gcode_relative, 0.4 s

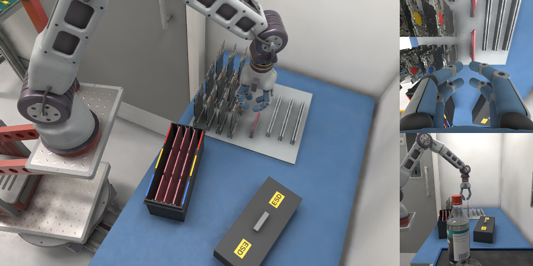R 833 130 187, 0 -1 -100, 98 -21 0, 10, tips 18 -13 146, 18 13 146, -18 13 146, -18 -13 146. Base. Camera 763 -469 916, -8 54 -84, 99 14 0

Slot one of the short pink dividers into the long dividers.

G91 G1 X21.6 Y23.9 Z-37.7 A0.0 B-0.1 C-0.8 S9.5
